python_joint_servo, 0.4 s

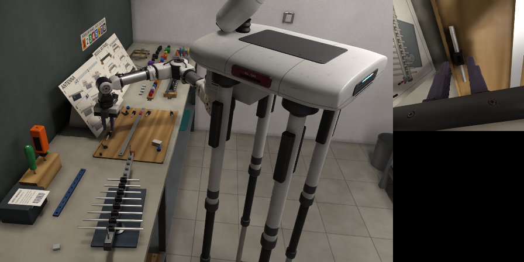R joints 24 92 -96 94 91 -83 -58, 740 208 53, 0 1 -100, -79 -62 -1, 26. Torso joints 677. Base. Camera -476 970 917, 55 -64 -53, -74 -67 4
arm.servo_j([0.426, 1.604, -1.681, 1.647, 1.594, -1.450, -1.016])
arm.gripper.move(0.026)
torso.move(0.677)
base.move(0.000, 0.000, 0.000)

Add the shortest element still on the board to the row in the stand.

arm.servo_j([0.421, 1.566, -1.708, 1.639, 1.555, -1.426, -1.005])
